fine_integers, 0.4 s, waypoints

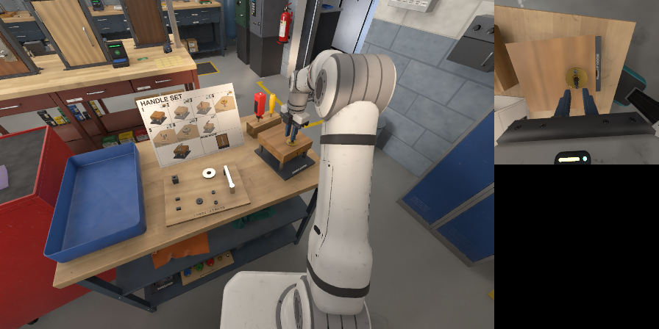R 656 -9 164, 0 0 -100, -81 -59 0, 22. Base. Camera 4 152 680, 68 2 -73, 3 -100 0
65555,-877,16427,-27948,14285,26,2191,0,0,0

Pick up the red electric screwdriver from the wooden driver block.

65527,-874,26215,-27931,14275,6,2192,0,1,0
